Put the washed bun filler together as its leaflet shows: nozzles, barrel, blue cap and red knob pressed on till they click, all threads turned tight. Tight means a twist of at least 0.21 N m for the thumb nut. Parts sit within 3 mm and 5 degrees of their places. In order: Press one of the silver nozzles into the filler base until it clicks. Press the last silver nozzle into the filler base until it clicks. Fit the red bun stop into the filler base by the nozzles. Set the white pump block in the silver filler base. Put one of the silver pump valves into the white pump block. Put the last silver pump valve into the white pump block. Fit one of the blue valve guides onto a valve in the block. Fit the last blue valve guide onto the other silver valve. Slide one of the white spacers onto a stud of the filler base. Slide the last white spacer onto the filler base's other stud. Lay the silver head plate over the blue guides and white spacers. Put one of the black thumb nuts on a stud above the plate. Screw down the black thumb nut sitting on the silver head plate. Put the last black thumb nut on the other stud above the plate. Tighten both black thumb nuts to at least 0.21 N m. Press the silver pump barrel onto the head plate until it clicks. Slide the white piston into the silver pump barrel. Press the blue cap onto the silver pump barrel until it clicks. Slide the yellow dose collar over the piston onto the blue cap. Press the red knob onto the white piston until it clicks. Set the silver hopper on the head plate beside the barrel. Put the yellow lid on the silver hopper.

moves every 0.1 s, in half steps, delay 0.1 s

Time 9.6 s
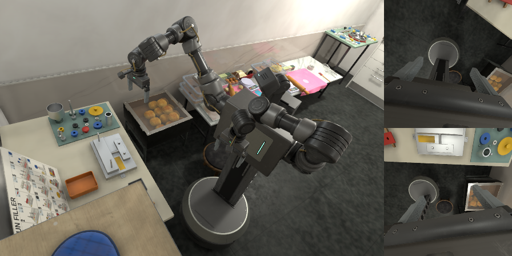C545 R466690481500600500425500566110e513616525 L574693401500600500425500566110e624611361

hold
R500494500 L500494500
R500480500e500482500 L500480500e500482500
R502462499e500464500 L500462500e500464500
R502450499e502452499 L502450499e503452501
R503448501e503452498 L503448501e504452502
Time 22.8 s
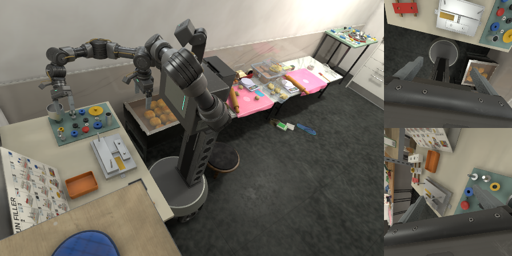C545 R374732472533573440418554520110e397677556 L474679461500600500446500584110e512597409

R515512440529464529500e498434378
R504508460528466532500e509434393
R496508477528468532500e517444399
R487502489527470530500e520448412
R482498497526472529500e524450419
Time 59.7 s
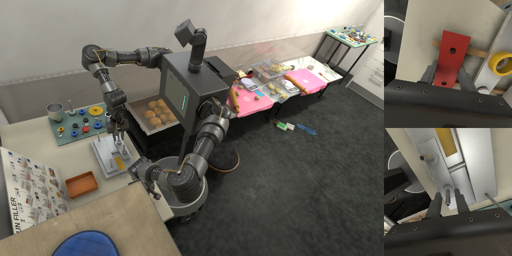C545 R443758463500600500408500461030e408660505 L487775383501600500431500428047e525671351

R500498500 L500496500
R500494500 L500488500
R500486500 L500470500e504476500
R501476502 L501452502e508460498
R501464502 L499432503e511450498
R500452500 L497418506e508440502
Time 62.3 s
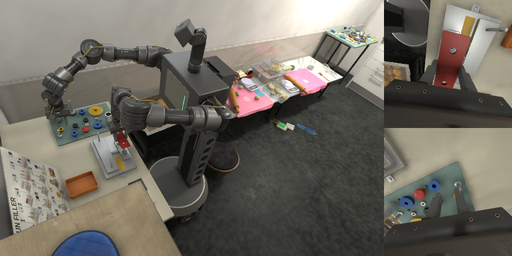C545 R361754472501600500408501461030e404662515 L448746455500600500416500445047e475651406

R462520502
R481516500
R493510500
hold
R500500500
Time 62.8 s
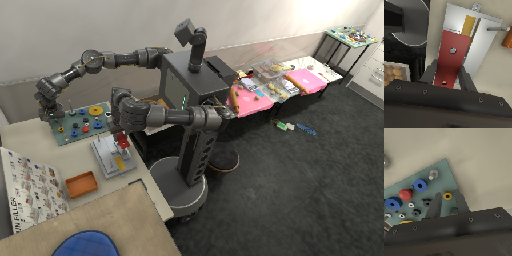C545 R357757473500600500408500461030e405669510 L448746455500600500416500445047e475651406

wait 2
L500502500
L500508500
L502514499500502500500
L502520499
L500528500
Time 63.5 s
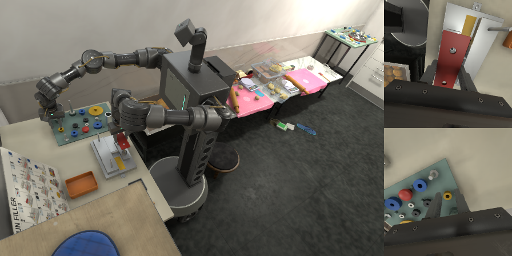C545 R357757472500600500408500461030e405669510 L448749455500600500416500446047e474653406

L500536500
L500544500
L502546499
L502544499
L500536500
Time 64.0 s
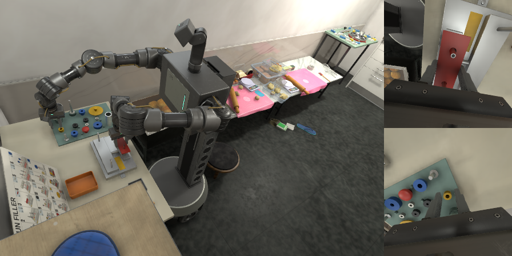C545 R357757472500600500408500461030e405669510 L448760455500600500416500446047e473661407

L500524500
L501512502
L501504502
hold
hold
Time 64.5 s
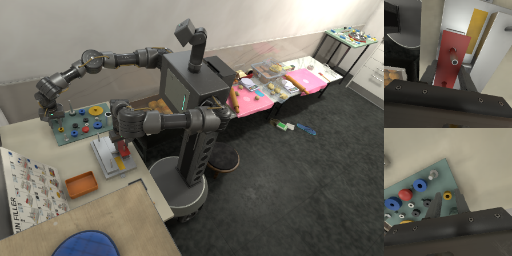C545 R357757472500600500408500461030e405669510 L448763455500600500416500446047e472664408

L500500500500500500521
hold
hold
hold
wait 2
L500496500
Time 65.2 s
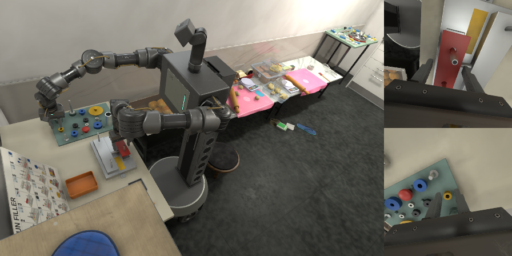C545 R357757472500600500408500461030e405669510 L448763455500600500416500446068e472664408

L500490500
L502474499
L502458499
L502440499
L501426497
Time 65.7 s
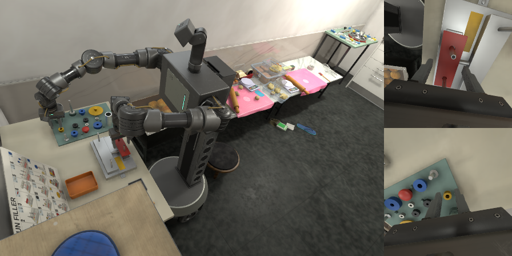C545 R357757472500600500408500461030e405669510 L448755455500600500416500446068e473658407

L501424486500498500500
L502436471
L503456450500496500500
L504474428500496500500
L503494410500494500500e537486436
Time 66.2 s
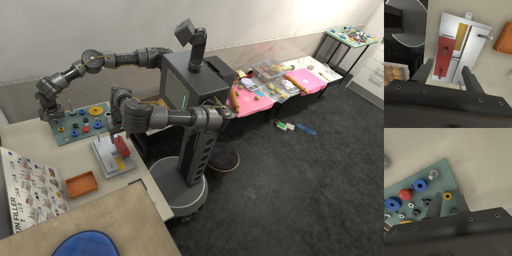C545 R357757473500600500408500461030e405669510 L449741445499600500417499444068e479647398

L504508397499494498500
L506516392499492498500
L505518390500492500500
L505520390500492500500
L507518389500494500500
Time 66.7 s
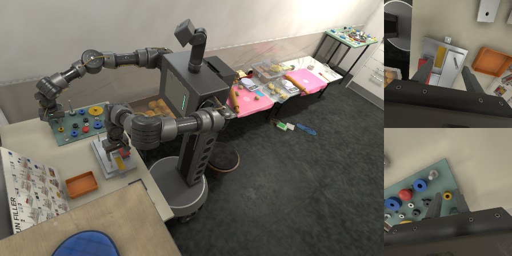C545 R357757472500600500408500461030e405669510 L450745415500600500421500439068e490649380

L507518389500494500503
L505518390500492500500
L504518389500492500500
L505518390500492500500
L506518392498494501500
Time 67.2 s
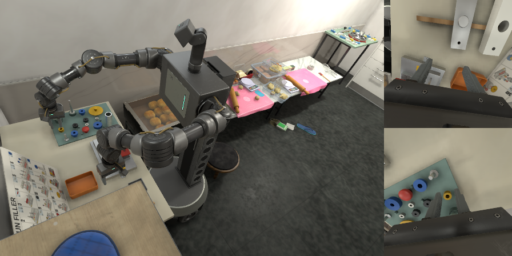C545 R357757472500600500408500461030e405669510 L452750387500600501425501434071e502653368

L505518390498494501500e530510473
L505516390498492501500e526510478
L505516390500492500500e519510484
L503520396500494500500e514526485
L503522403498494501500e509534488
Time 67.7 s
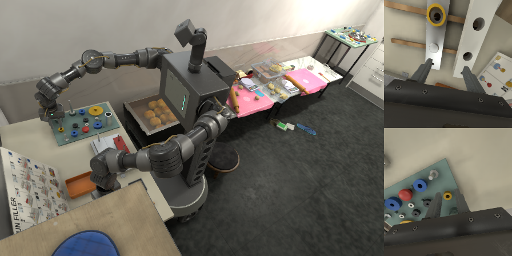C545 R358757472500600500408500461030e405669510 L453754361500600501429501430071e508657362

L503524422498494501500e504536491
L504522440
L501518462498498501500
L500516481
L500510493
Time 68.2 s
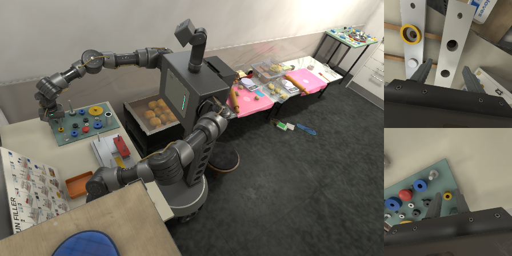C545 R358757472500600500408500461030e405669510 L453760347500600500431500428071e508663361

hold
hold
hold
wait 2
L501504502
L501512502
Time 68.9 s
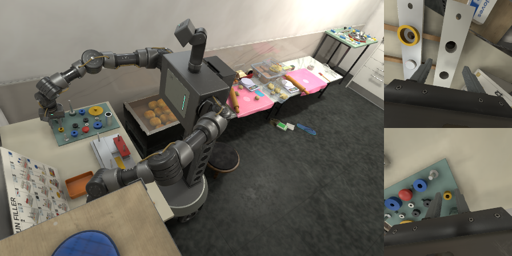C545 R357757472500600500408500461030e405669510 L453760347500600500431500428071e508664361

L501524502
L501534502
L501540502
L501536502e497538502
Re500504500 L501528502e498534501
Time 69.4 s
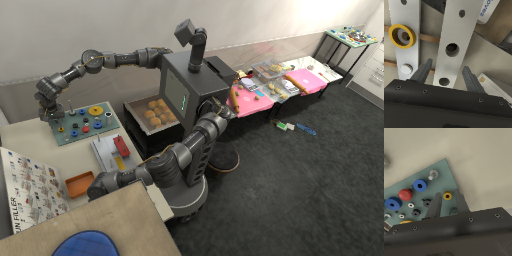C545 R357757472500600500408500461030e405669509 L453768348500600500431500428071e507670361

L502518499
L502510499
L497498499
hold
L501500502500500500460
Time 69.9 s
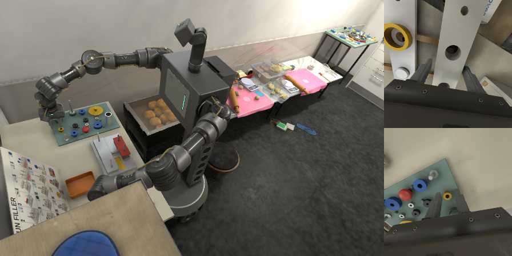C545 R357757472500600500408500461030e405669509 L454771348500600500431500428071e507673361

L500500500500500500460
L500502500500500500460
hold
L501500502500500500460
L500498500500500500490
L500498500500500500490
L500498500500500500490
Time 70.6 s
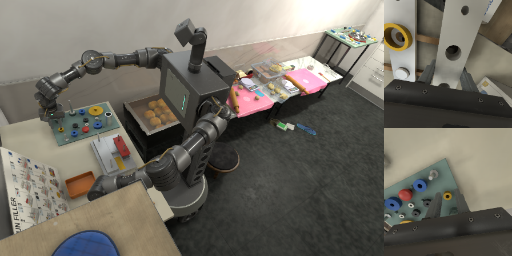C545 R357757472500600500408500461030e405670509 L454771348500600500431500428052e507673361

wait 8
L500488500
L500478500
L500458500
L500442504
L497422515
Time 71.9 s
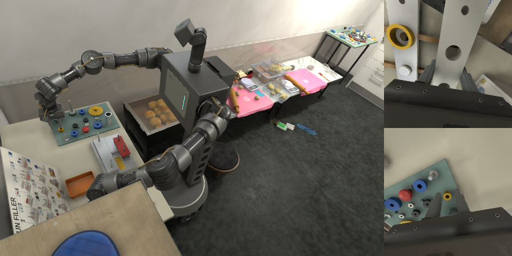C545 R357757472500600500408500461030e405669509 L453763348500600500431500428052e508668360

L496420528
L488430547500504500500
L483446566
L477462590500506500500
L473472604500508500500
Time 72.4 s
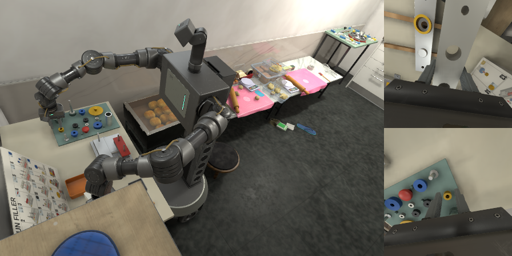C545 R357757472500600500408500461030e405669509 L450750361500600500429499429052e507658362

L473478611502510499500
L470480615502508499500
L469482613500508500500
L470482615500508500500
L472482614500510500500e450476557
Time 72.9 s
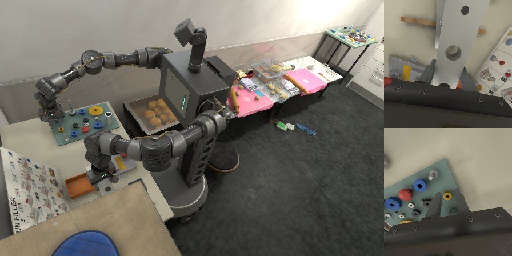C545 R357757472500600500408500461030e405669509 L442745390500600500424500435052e497656371

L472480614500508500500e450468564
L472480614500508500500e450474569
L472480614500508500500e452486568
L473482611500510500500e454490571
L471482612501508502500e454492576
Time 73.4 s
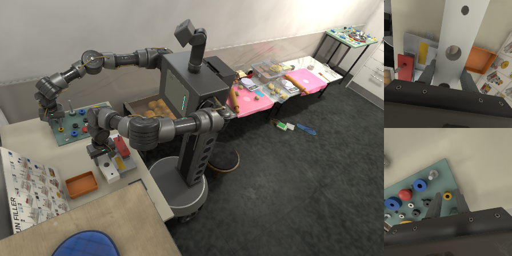C545 R357757472500600500408500461030e405670509 L435742419500600499419500441052e484651389

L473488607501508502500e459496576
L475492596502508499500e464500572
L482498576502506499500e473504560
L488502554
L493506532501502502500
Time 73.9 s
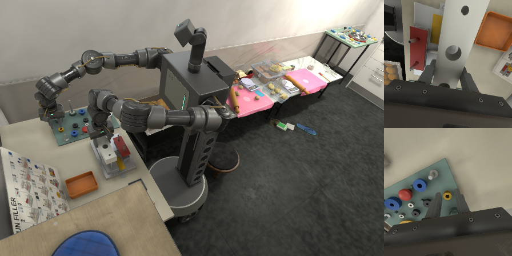C545 R357757473500600500408500461030e405670509 L429741441501600500416501445052e475651406

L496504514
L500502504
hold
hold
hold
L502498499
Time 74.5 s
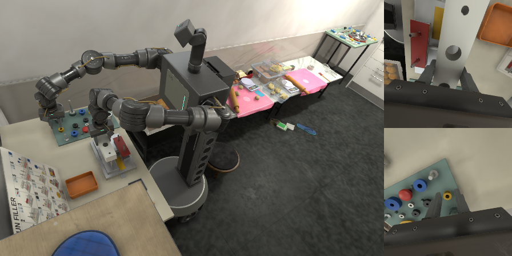C545 R357757472500600500408500461030e405670509 L428742443500600501416500446052e474652407

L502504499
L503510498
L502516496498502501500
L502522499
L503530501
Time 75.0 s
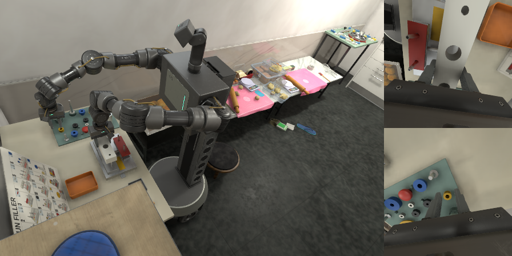C545 R357757472500600500408500461030e405670509 L429747442500600500415500447052e474655407

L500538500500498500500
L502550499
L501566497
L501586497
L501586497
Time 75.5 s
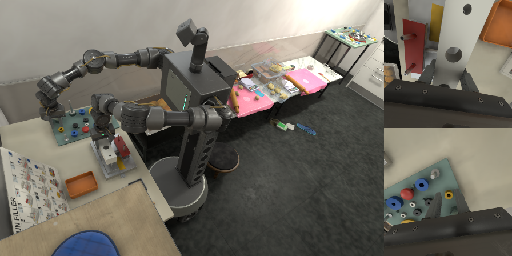C545 R358757473500600500408500461030e405670510 L429757443499600500416499446052e472663408

L501542497
L501516497
L501508497
hold
hold
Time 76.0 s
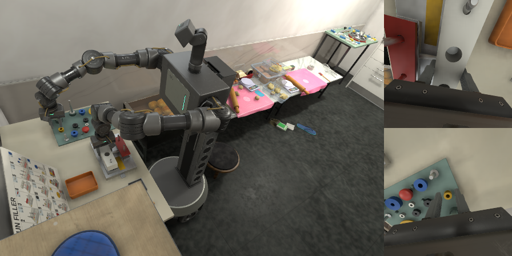C545 R358757472500600500408500461030e405670509 L429763442499600501416500446052e472667407

hold
hold
R502494499
R505490497
R515486491
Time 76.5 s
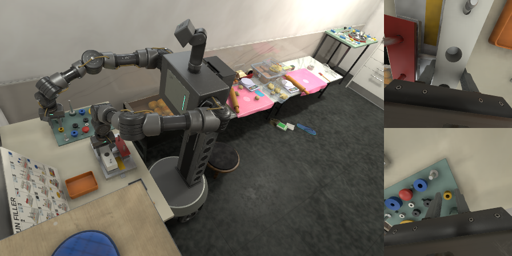C545 R358756472500600500408500461030e405669510 L429763442499600501416500446052e472667407

R527488486
R535492481
R539498479
R537504480
R534510482
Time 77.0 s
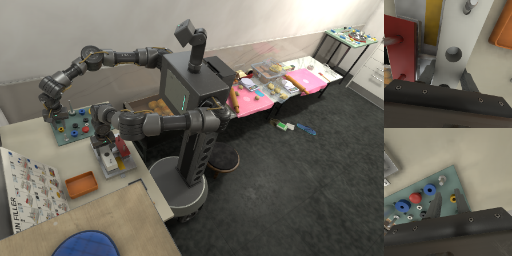C545 R366755468500600500408500461030e404666513 L429763442499600501416500446052e472667407

R523512488
R512512493
hold
hold
hold
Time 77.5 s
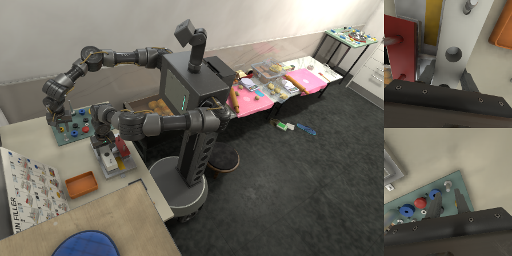C545 R369757466500600500408500461030e404667513 L429763442499600501416500446052e472667407

R500504500
R500510500
R501520502
R500526500
R500530500
R500528500
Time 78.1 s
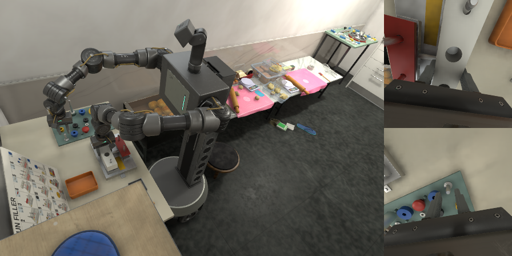C545 R369763466500600500408500461030e404671512 L429763442499600501416500446052e472667407

R501522502
R500514500
hold
hold
R500500500
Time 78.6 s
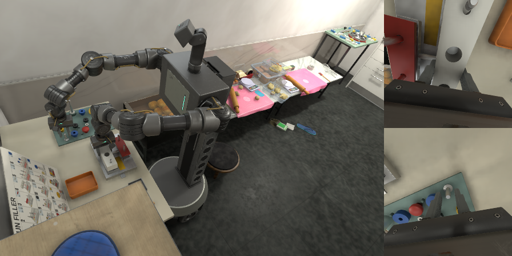C545 R369765466500600500408500461030e404673512 L429763442499600501416500446052e472667407

R500500500500500500470
hold
hold
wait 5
L502500499499502498520
hold
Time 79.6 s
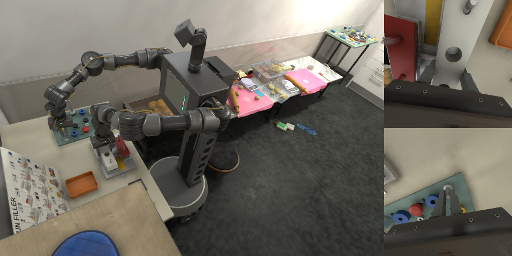C545 R369765466500600500408500461011e404673512 L429763442499600501416500446052e472667407

hold
L500500500
hold
hold
R502498499 L502496499
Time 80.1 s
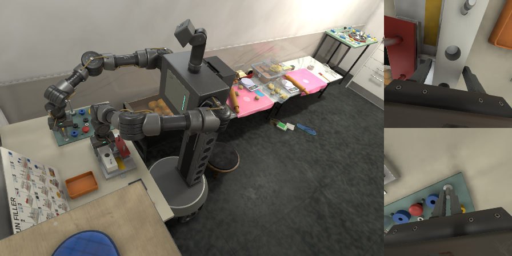C545 R369765466500600500408500461011e404673511 L429763442500600500416500446072e472667408

R503492498 L502488499
R511482496 L502476499
R522474490 L503462498
R540466481 L507452489500498500500
R555460472e501466502 L514450473500496500500
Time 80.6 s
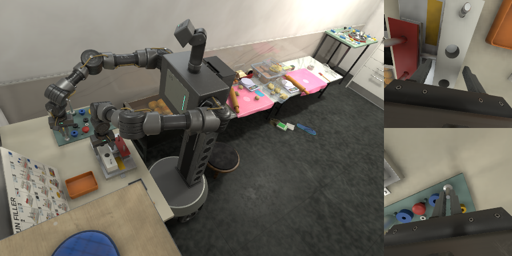C545 R373761464500600500408500461011e404669513 L429756441500600500416500446072e473662406

R572458464e501462502 L525460452500496500500
R582462458 L536474435500494500500
R592464455 L545490420500492500500
R593464452e517468469 L550504408500492500500
R594464454e520460467 L553512401500492500500
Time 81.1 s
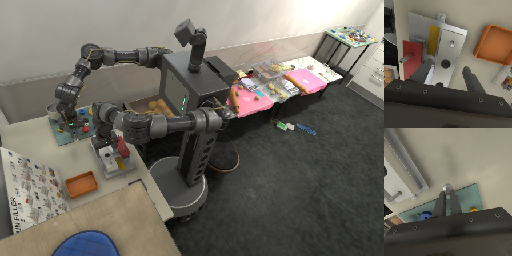C545 R394751454500600500408500461011e406661510 L439751424500600500419500441072e482657389

R594466454e523466463 L553514401499490498500
R594466454e526466461 L555514400499490498500
R594464454e534460452 L555514400500490500500
R592466455e535464454 L555514400500492500500
R590470456 L556512402500492500500
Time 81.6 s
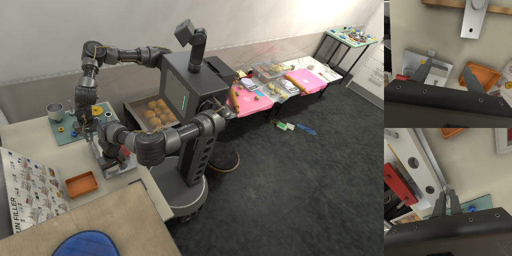C545 R418743442500600500408500461011e413652499 L452755399500600500424500435072e499658369

R581480459 L555512400500490500500
R567494468e530492461 L553512401500490500500
R550506478e526494469 L551516405499492498500
R533514485e519496477 L547520414499492498500
R518516492e511500487 L540520430500494500500
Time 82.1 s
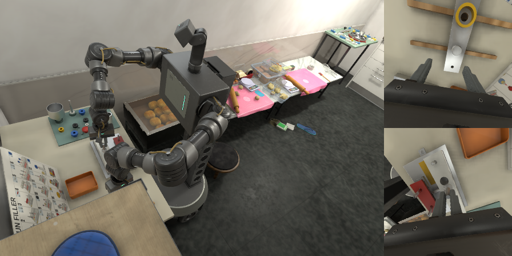C545 R433741435500600500408500461011e420650490 L465758376500600500429500430072e516660356

R507516496 L528520446500494500500
R500510500 L518518464
R498504501 L510514482
L505508492
hold
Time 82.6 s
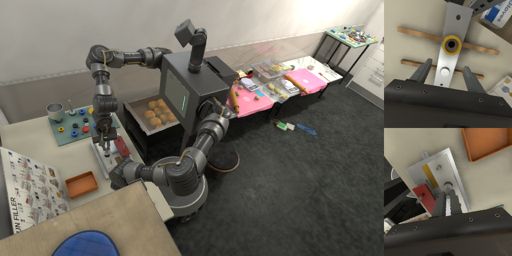C545 R434744434500600500408500461011e421651489 L471763366500600500431500427072e522663353

L500502500
hold
hold
hold
R500502500
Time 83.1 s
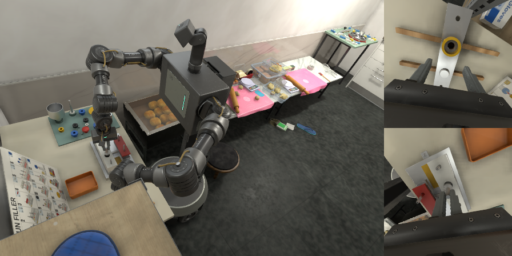C545 R434744434500600500408500461011e421651489 L471763366500600500431500427072e522663353

R500506500
R500510500
R500516500
R500520500
R500526500
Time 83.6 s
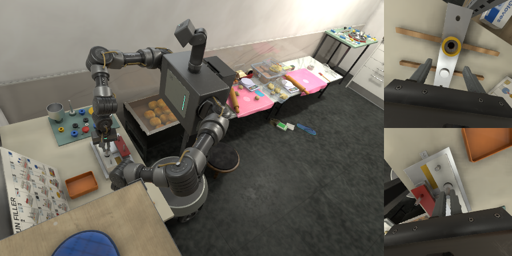C545 R434748434500600500408500461011e421653489 L471763366500600500431500427072e522663353

R500530500
R501536502
R501532502
R500526500
R500516500
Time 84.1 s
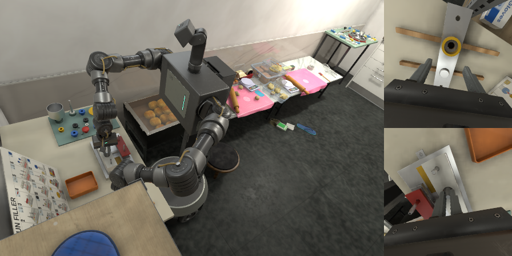C545 R434756434500600500408500461011e420659487 L471763366500600500431500427072e522663353

R500508500
hold
hold
R500502500500500500520
hold
hold
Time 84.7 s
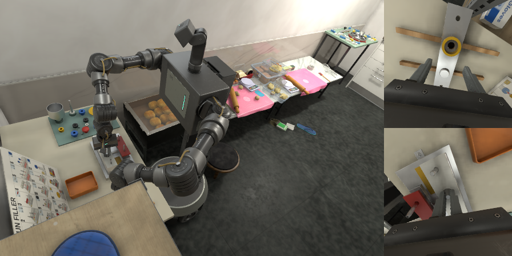C545 R434756434500600500408500461024e420660487 L471763366500600500431500427072e522663353

hold
hold
hold
R501494502
R501486502
R499476505
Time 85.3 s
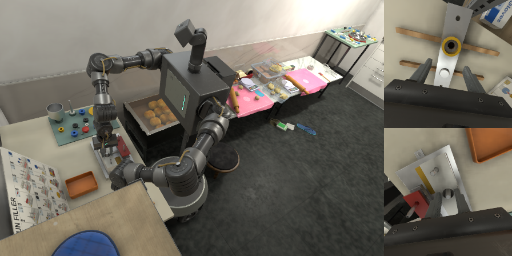C545 R434755434500600500408500461031e420659487 L471763366500600500431500427072e522663353

R495468515
R492462533
R488464554e474464546
R482470576
R475482596
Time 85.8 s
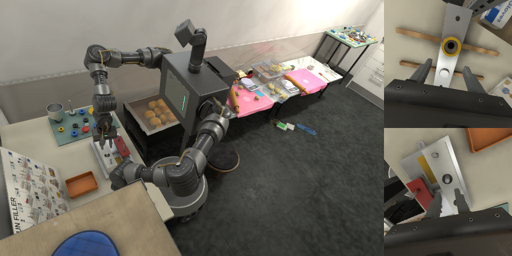C545 R431747447500600500408500461031e415652497 L471763365500600500431500427072e522663353

R472490610
R472496614
R472496614e462488601
R470496615e469486604
R472496614
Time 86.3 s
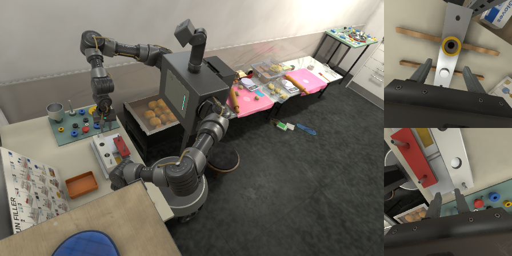C545 R424745473500600500408500461031e403649523 L471763366500600500431500427072e522663353

R472498614
R470498615
R471498612
R474500609e499502617
R475506603e508504607
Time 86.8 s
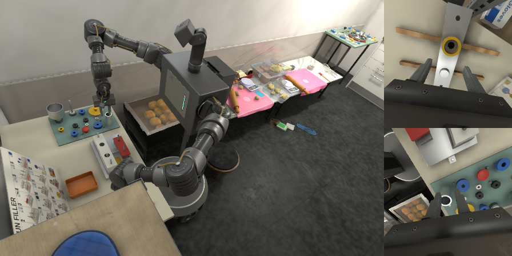C545 R417745502500600500408500461031e400649554 L471763366500600500431500427072e522663353

R478516585
R483530566
R489540544
R494546525
R499538510
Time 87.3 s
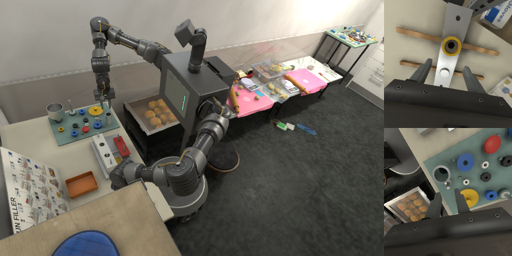C545 R413753517500600500408500461031e401656570 L471763366500600500431500427072e522663353

R501526502
R500516500
hold
hold
hold
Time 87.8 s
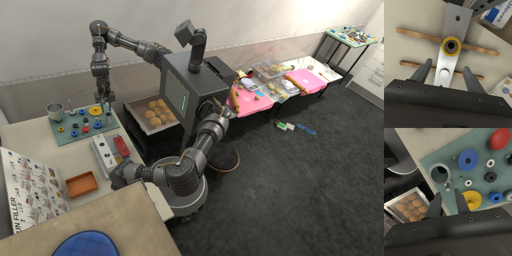C545 R413757518500600500408500461031e400659569 L471763366500600500431500427072e522663353

R502504499
R502510499
R500518500
R500526500
R500530500
R500530500
